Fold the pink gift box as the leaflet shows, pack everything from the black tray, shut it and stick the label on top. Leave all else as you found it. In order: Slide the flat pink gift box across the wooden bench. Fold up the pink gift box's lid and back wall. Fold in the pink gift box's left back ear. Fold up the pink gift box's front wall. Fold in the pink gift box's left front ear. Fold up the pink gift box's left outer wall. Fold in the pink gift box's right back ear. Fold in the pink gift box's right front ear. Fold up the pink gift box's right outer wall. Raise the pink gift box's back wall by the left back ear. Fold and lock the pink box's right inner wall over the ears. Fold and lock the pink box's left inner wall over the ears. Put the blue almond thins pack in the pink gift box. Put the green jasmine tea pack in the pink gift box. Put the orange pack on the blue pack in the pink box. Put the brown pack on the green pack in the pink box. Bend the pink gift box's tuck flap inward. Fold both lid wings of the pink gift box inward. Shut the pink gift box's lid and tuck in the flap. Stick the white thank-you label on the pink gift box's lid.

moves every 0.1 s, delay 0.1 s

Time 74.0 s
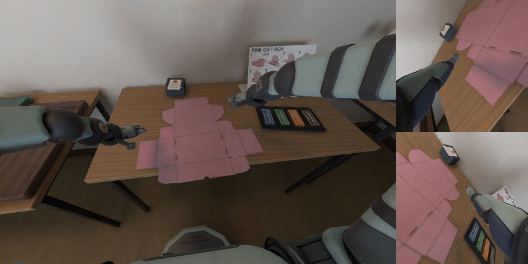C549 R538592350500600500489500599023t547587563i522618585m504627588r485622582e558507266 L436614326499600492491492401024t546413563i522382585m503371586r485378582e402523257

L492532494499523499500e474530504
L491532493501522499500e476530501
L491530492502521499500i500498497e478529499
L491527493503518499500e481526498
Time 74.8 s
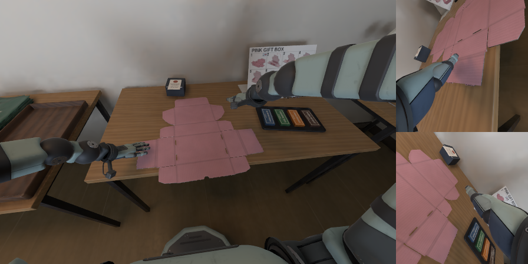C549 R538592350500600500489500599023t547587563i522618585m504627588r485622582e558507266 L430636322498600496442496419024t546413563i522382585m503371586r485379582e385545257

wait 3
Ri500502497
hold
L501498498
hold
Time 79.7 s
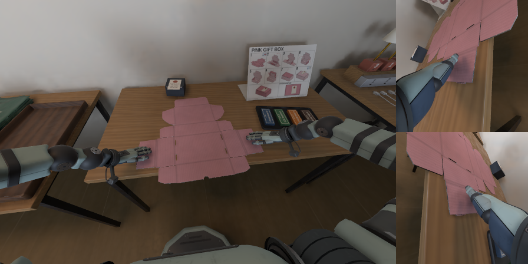C549 R577643344503600498419504559024t547587563i522621581m504627588r485622582e616562273 L430643321498600498441497419026t546413563i522379581m503370584r485379582e383549259

R500510499 L500513498498500501500i500502502m501502503
R500508500
R500506501498499499500m501497503 Li501502502m502506508
Rm501496503 L499508499i501503503m502507508r501503504
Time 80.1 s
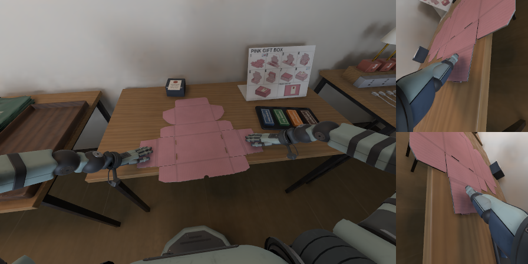C549 R577645345502600500420501559026t547587563i522621581m503631584r485622582e616564276 L430646323500600502442501419029t546413563i522377579m502366580r485376579e383552261

R499505500m501496503 Lm502508509
R499505499m501498501 L499508498m502508510r501504504
R497504494m501496503 L496506492i501503503m502506508r501503503
R494503487m501498500 L493504483m502507509r501504504
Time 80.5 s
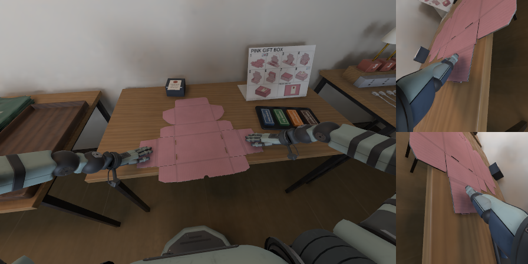C549 R577645345500600501419500559026t547587563i522621581m503630584r485622582e616564275 L430646322500600502442502419028t546413563i522378579m503367581r485377580e382552261

R491503479m502495503 L490502475494500503500i501503503m502510511
R489501473i500498502m504496502r500499501 L488500470i501502503m502511512
R489501471i500498502m504494504 L487501468m502511512r500504505e490503474
R490501473m504496504r501499502 L487502469496500502500i500502503m502511511r500504505e490507472
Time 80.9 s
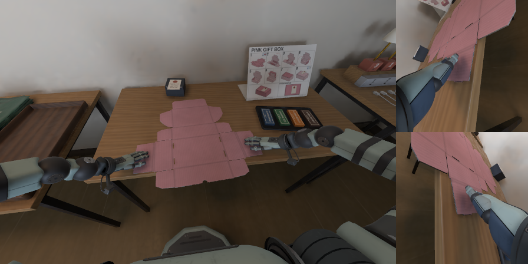C549 R573645337501600500419501559027t547587563i522621581m501631581r485622581e619567268 L427644314500600501442500419027t546413563i523379580m504369582r486379582e379552251

R491502474498499498500i500499500m504497504r501500501 L487503470496499502500i499503503m501511511r499503503
R491502474m503497505 L487503470i499502502r499502502
R491502475 L489504471i498501501m500510511r499501501e497500477
R492502478498499498500i500501500m502495506r499500500 L490505474i498501501m500510511e502488486
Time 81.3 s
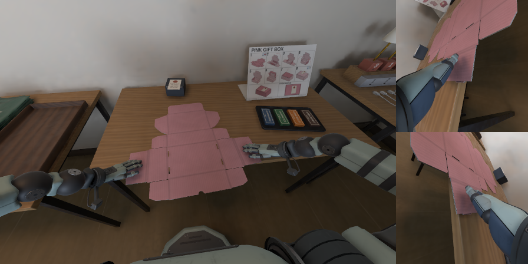C549 R569645328502600500419501558026t547587563i523621580m504631581r486623581e622574260 L423644303499600500442500418025t546413563i523381583m505370584r486380584e374556236

R495502485m502495507 L492504481m500511511r499500500e504486495
R498502492i500499501 Lm501510510
Rm502494508 Li500500501r499499499
R500502497m502493508 Li500499500m501510510r500498498
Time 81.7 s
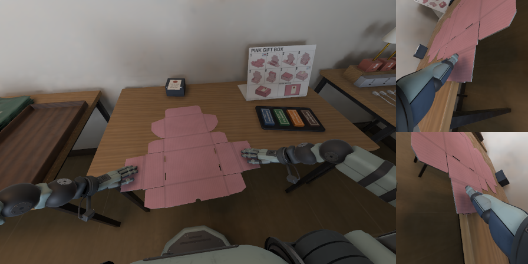C549 R567645323502600500419502558027t547587563i523622580m504632582r485623581e623579257 L421644298499600500442500418025t546413563i522381583m504370585r485380584e374553232

Ri500499501m502493508
R501493497i500499502m503494507r500499501 L498496495m501511511e506485506
R500482496498499499500 L498485496e515464510
R494479491499494500500i500499501m501494507 L495478509499502500500i501498498m500511510e520459516
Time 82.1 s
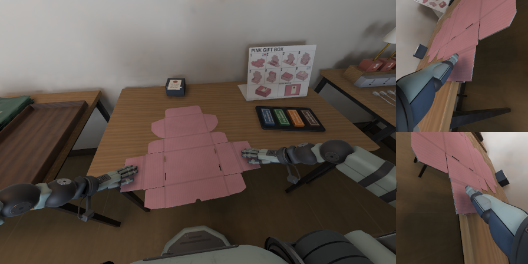C549 R567644322502600499418502558026t547587563i523621581m505630584r485622581e623580256 L421643297499600499442499418025t546413563i522380583m505371586r485378582e375551232

R488483484500487501500m498500500 L492478525501505498500m499504503e519468523
R483492480501483503500i500501499m498503497 L488485539503509497500m499494495e513485531
R479498479501482504500i500501499 L486494548504511496500i500499498m499492493e505503535
R477502479501481504500 L485500551505511495500m499493493
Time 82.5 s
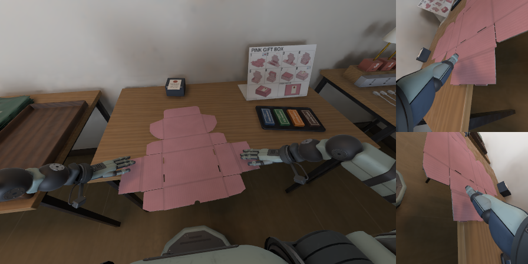C549 R562638317500600500410500545024t547587563i522620582m505627588r485622582e623581255 L417635306501600500437501422022t546413563i523379582m504379593r485378582e382539241

R477503479501481503500m499501499 L486501551505510495500
R476503479501481504500 L488503551505510496500i500499499m500498497
R475503479501481504500 L492507551505509496500i500498498
R476505481501482504500 L499514549504507497500i500499498
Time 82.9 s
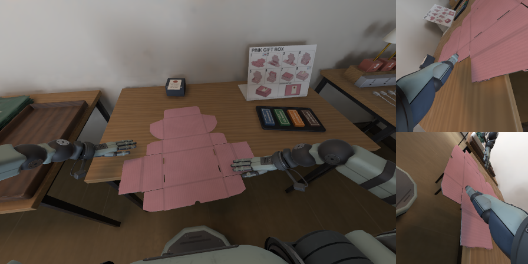C549 R553639308495600500402495519025t547587563i522620582m504629586r485622582e623577257 L412636328508600506426510434024t546413563i522380583m503372586r485378582e384546256

R479508484501484503500 L505520544503505498500i500498498
R485513489500490503500 L508520535502503499500
R492517494500495502500 L507516525i500499498
R498519496 L505509513501500500500i500499498
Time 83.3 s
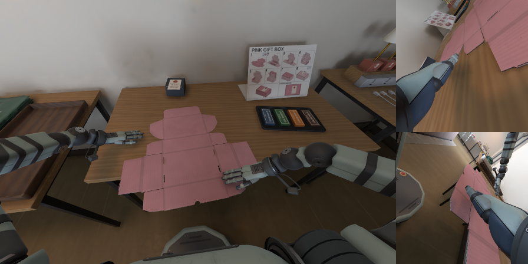C549 R544642301490600499401490497025t547587563i522620582m503629586r485622582e621568265 L413643347512599508421515441025t546413563i522379582m504371585r485378582e389558272

R500520498
R500520499 L500500499i500499499
R500520499 Li500498498
R500514499 L506501502501501499500i500499498
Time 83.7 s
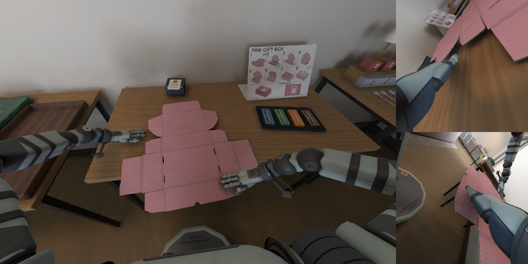C549 R543650301489599499401489495026t547587563i522620582m503630585r485623581e619567270 L414645350512599509421515441025t546413563i522380583m504371585r485378582e390561276

L514502506501504498500i500498498
L525503511502506497500
Rr500498502 L534505515503508495500i500499498
L537505516503509495500i500499498
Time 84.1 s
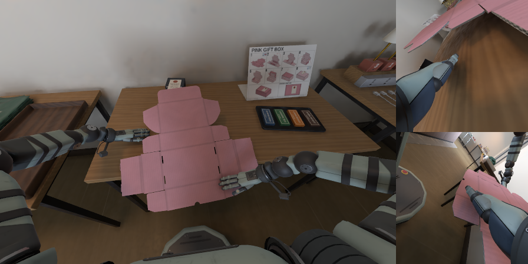C549 R543654301489599499401489495025t547587563i522620582m503629586r485623580e618568272 L420646353515598510418518445025t546413563i522379582m504371585r485378582e393564279

Rr500497503 L534504514503508496500
L532502512503507496500i500499499
L529502509502507496500i501498498
R501492499r500498503 L526502508501506497500
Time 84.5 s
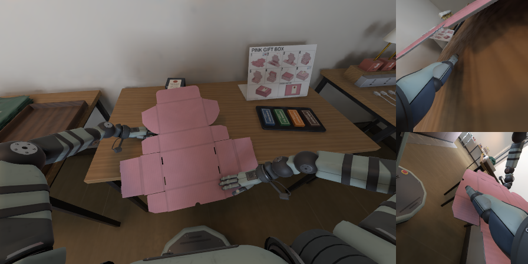C549 R543654301489599499401489495025t547587563i522620582m503629586r486622581e618568272 L435648360523597512414525456025t546413563i522380583m504371585r485378582e399571286

R501483499r500497503 L522501507501505498500i500498498
R499474500r499498502 L514500504501503499500
R498471502
R493476513500499501500r499502498
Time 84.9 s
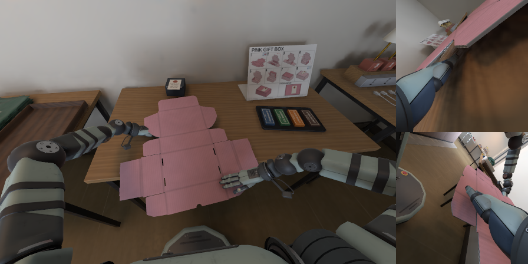C549 R543648301489599500401489495025t547587563i522620582m503629586r486619584e619567268 L444649363527596511412529463026t546413563i522378580m504371585r485378582e404575290

R485484526500497503500r500502498 Li500501501
R479491538499497505500e475480542
R476495543499497506500e473489543 Li500501501
R477497542500497506500
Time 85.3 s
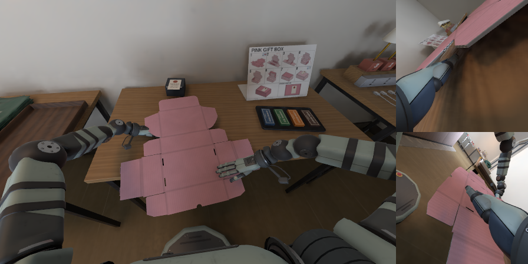C549 R538641311486599499401486493025t547587563i522620582m503629586r485621582e614560277 L444649363527596511412529463025t546413563i522379581m504371585r485378582e404575290

R478499537500497506500
R483507526500498504500
R490517513501499502500
R495523504501499501500
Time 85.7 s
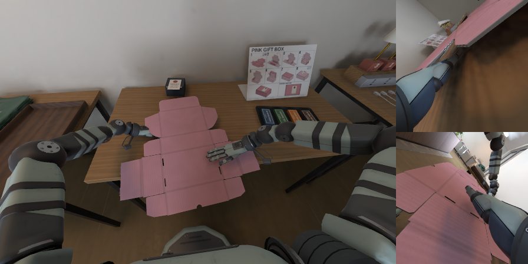C549 R529641327479598497403479489025t547587563i522620582m503629586r485621582e603560291 L444649363527596511412529463025t546413563i522379581m504371585r485378582e404575290

R497524501
R498523499
R499523498m500499501
R500519497i500499501m500496504
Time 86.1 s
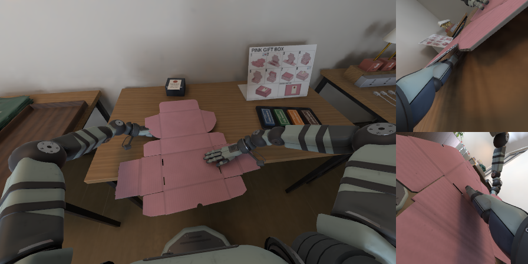C549 R527650328476597498404476488028t547587563i523622579m503632582r485623580e600565295 L444649363527596511412529463025t546413563i522379581m504371585r485378582e404575290

R500513497i500496505m501495506r501498503
Rt499501500i500496506m501495506r501495507
Ri500495506m501494508r501494508
Rt500500501i500493508m501493509r500495506 L500498499501500500500
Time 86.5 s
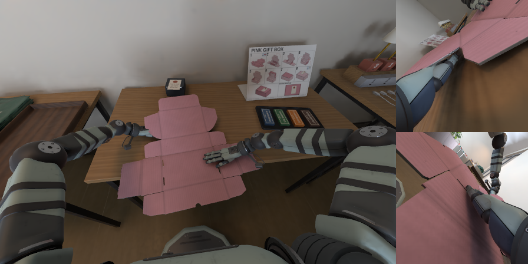C549 R527653329473596498405473488030t547587562i522625575m503634578r485626576e600568296 L444649363527596511412529463025t546413563i522379581m504371585r485378582e404576290

Ri500492509m501493510r501494508 L503497500505502500500
Rt501499501i500492510m501492510 L507495501510503500500
Ri500491510m501492511r500493508 L511492501515504500500
R501510497i500491511m500491511r500493509 L512489501517504500500
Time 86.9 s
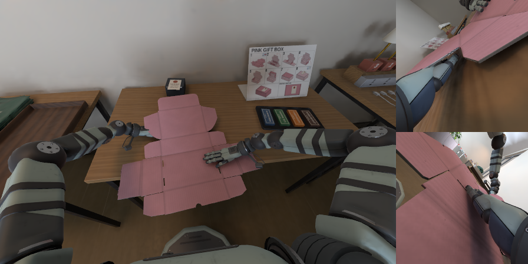C549 R527653329472596498405472488029t547587562i523624576m504634579r485625577e600568296 L445648364528595517411532467025t546413563i522379581m504371585r485378582e404575290

Ri499491511m500490512r500493508 L513484502517505500500
R502510497499501493500i499490511m500489512r500492508 L514477502515506500500e496491497
R502511497t499500500i499490511m500489512r500492509 L514471503514506499500e496490497
Ri499490510m500489512r500492508 L513468503513505499500
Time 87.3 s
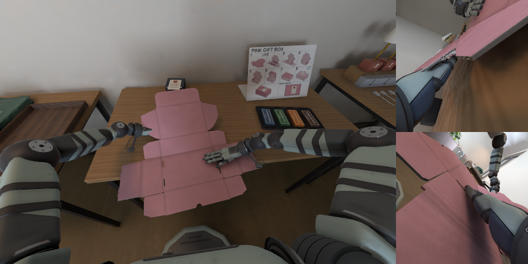C549 R527652329471596498405471488028t548587563i523623579m504632582r486623580e600568296 L451642365531588537410539482025t546413563i522379581m504371585r485378582e402572289

Rm500488512r500492508 L513467500511505500500
Ri500490510m500487513r500493506 L513466495508505500500
Rr500493506 L511469485503504499500
Rm501487513r501493505 L510473476497502499500
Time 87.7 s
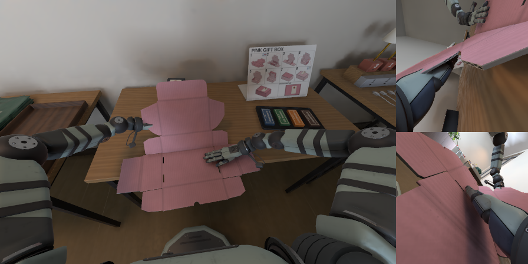C549 R527651330470595499405470488026t546587563i522621580m503630584r484622582e601568296 L456629366535580549409542496025t546413563i522379581m504371585r485378582e401565287

Rr501494504 L509479467491500499500
Rm502486513r501495504 L511485461487500499500t500499499
Rr502495504 L511494458483500501500
Ri501490510m503485514r502497503 L510502459481500503500t501499499
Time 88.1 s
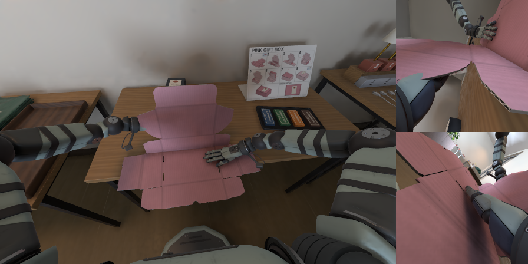C549 R527651330470595499405470489026t546587563i522621580m502630584r484621581e601568296 L460620353539581543411546494025t544413563i522379581m504371585r485378582e397555280

L509509461480500505500t504500498
Rr502498502 L509514463481499506500
Ri501490510m503485514r502498503 L508519465483499506500t501500499
L506523467486499504500t501501500e499500499
